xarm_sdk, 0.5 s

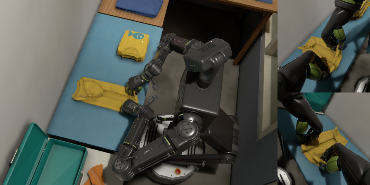R 331 -61 799, -2 9 -100, 90 43 2, 7, tips 15 36 125, 21 58 126, 4 58 125, -12 55 122, -28 57 109. L 324 40 799, -1 -11 -99, -89 45 -4, 5, tips 15 -34 125, 22 -52 126, 4 -57 126, -12 -55 122, -28 -56 109. Base. Camera 238 673 2234, 4 -46 -89, -97 -22 7
right.set_servo_cartesian([331.1, -61.3, 798.6, 179.0, -5.4, 115.8])
right.set_gripper_position(64)
right.move_thumb(15.2, 35.9, 124.8)
right.move_index(20.7, 58.0, 125.5)
right.move_middle(4.0, 58.2, 125.3)
right.move_ring(-12.4, 54.8, 122.0)
right.move_little(-27.6, 56.9, 109.3)
left.set_servo_cartesian([323.8, 40.2, 798.6, -177.7, -5.8, -117.3])
left.set_gripper_position(43)
left.move_thumb(15.2, -34.4, 125.3)
left.move_index(21.6, -51.8, 126.0)
left.move_middle(4.1, -56.6, 125.7)
left.move_ring(-12.4, -55.2, 122.0)
left.move_little(-27.8, -55.7, 109.2)
base.move(0.0, 0.0, 0.0)

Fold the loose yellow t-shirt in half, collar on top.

right.set_servo_cartesian([331.1, -60.7, 796.4, 179.2, -5.4, 115.7])
right.set_gripper_position(0)
right.move_thumb(15.2, 40.8, 124.9)
right.move_index(20.9, 46.8, 124.7)
right.move_middle(4.0, 49.9, 125.6)
right.move_ring(-12.5, 47.0, 122.0)
right.move_little(-27.9, 48.8, 109.4)
left.set_servo_cartesian([324.4, 40.0, 796.0, -177.9, -5.8, -117.2])
left.set_gripper_position(0)
left.move_thumb(15.3, -37.7, 124.4)
left.move_index(21.5, -46.7, 124.2)
left.move_middle(4.0, -46.9, 124.8)
left.move_ring(-12.4, -47.1, 122.0)
left.move_little(-27.9, -49.2, 109.2)
